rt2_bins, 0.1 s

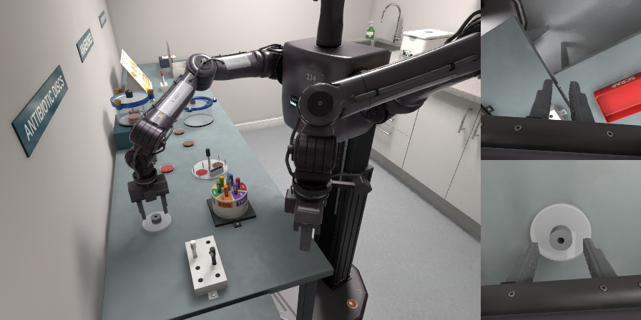R 630 -99 56, 0 0 -100, -99 14 0, 57. L 414 359 223, 0 0 -100, 70 71 0, 21. Base. Camera 732 690 695, -40 -75 -53, -87 49 -4

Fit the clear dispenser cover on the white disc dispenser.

0 127 127 128 128 128 128 124 128 128 128 128 128 128 206 128 128 128
